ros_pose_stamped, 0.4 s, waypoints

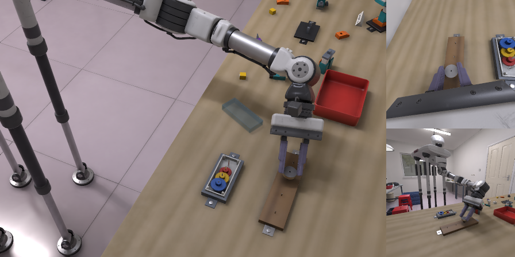R 843 -393 50, -13 -73 -67, -98 17 0, 30. Camera 613 -969 835, 1 67 -75, 100 -1 1
pose: {position: {x: 0.8430, y: -0.3926, z: 0.0497}, orientation: {x: 0.587, y: -0.699, z: 0.262, w: 0.313}}
gripper: {position: 0.0299}

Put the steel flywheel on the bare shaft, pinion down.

pose: {position: {x: 0.8307, y: -0.3889, z: 0.0838}, orientation: {x: 0.577, y: -0.705, z: 0.260, w: 0.321}}
gripper: {position: 0.0000}
